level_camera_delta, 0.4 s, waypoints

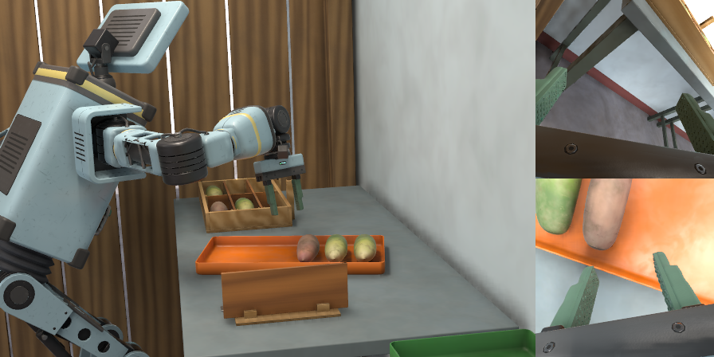R 24 475 1870, 14 97 -18, -91 5 -41, 56. L -536 591 2451, 96 27 -10, 7 -56 -83, 110. Base. Camera 585, -1 21 98, 100 5 0

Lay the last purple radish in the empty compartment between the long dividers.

R534515404491556505500 L500500500 B500500500
